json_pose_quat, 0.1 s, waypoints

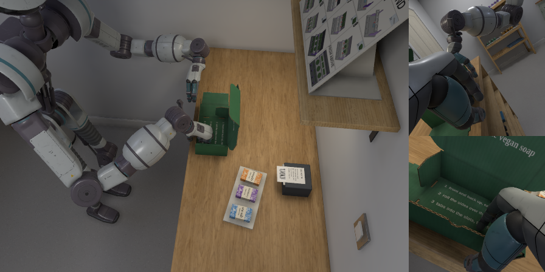R 632 69 888, -19 15 -97, 96 23 -15, 35, tips 21 19 154, 21 95 154, 9 54 93. L 525 292 909, 9 -47 -88, -17 86 -48, 14, tips 21 -41 153, 30 -74 155, 6 -75 155. Base. Camera 916 -831 2220, -16 56 -81, 96 28 0
{"right": {"position": [0.632, 0.069, 0.888], "rotation": [0.123, -0.621, -0.774, 0.001], "gripper": 0.035, "thumb": [0.021, 0.019, 0.154], "index": [0.021, 0.095, 0.154], "middle": [0.009, 0.054, 0.093]}, "left": {"position": [0.525, 0.292, 0.909], "rotation": [0.023, -0.092, 0.964, -0.248], "gripper": 0.014, "thumb": [0.021, -0.041, 0.153], "index": [0.030, -0.074, 0.155], "middle": [0.006, -0.075, 0.155]}, "base": [0.000, 0.000, 0.000]}

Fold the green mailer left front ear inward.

{"right": {"position": [0.629, 0.069, 0.873], "rotation": [0.133, -0.620, -0.773, 0.018], "gripper": 0.038, "index": [0.021, 0.103, 0.155], "middle": [0.009, 0.055, 0.093]}, "left": {"position": [0.562, 0.287, 0.904], "rotation": [0.026, -0.092, 0.964, -0.248], "thumb": [0.020, -0.041, 0.153], "index": [0.031, -0.073, 0.154], "middle": [0.006, -0.075, 0.154]}, "base": [0.000, 0.000, -0.001]}
